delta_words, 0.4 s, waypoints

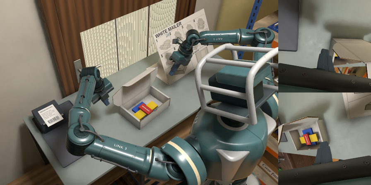R 169 894 1010, -39 91 -15, 69 39 61, 0. L -143 905 819, 21 96 17, 76 -27 60, 0. Base. Camera 1059, 0 72 70, 100 -1 0

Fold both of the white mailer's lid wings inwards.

R left 26 down 8 away 41 tipnear 1 tipright 11 open 1 L left 1 tipaway 0 open 1 B500500500
